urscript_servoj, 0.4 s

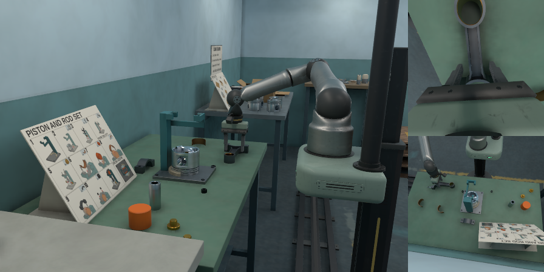R joints 88 75 73 112 -82 69 -70, 420 -289 813, 0 -1 -100, 100 0 0, 62. Torso joints 522. Camera 128 1315 1269, 25 -94 -24, -96 -26 1
servoj([1.5334, 1.3074, 1.2733, 1.9502, -1.4298, 1.2059, -1.2153])
rq_move(110)
set_torso([0.522])

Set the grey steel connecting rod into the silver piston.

servoj([1.5256, 1.3259, 1.2490, 1.9475, -1.4563, 1.1887, -1.2064])
